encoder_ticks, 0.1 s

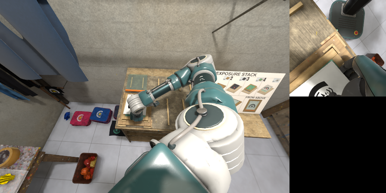R joints 53 61 -96 125 42 -71 -72, 362 -220 86, 61 -37 -70, -58 40 -71, 28, tips 15 25 124, 21 69 125, 4 69 125, -13 69 122, -27 73 109. Torso joints 827. Base. Head -41 57. Camera 105 -50 735, 41 -35 -84, -66 -75 0
2646,2744,955,3474,2521,1236,1230,28,15,25,124,21,69,125,4,69,125,-13,69,122,-27,73,109,827,0,0,2048,1579,2699

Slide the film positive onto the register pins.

2661,2711,979,3426,2633,1210,1243,33,15,22,124,21,73,126,4,72,125,-13,72,122,-27,74,109,827,0,0,2048,1579,2699
